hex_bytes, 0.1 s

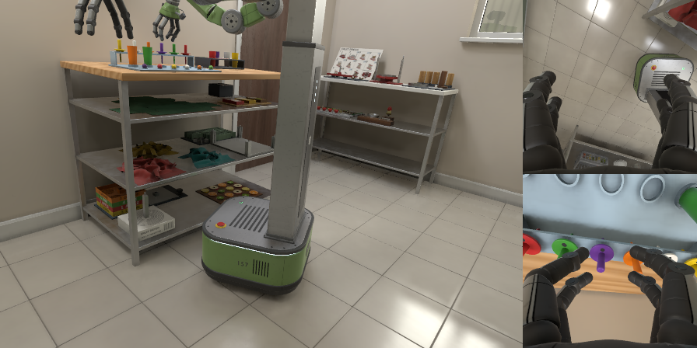R -458 -40 1684, -29 94 18, -51 1 -86, 49, tips 18 -33 147, 18 32 147, -18 32 146, -18 -32 146. L -416 -24 955, 0 100 0, 29 0 96, 126, tips 18 74 147, 18 -74 147, -18 -74 147, -18 74 147. Base. Camera 962, 2 34 94, 100 -7 0

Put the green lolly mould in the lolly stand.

8339208068008008009C9800800800800800800800800800800800800800800800800800800000800800800800800800800800800800800800800800800
